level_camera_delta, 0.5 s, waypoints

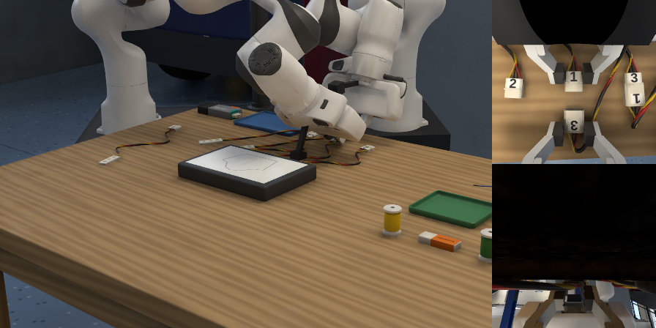R 168 498 1642, 51 70 51, -71 0 70, 20. L 214 498 1689, -30 91 -30, -71 0 70, 22. Camera 520, -1 32 95, 100 3 0

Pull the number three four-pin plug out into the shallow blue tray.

R494501496500503500480 L499489502505498495478
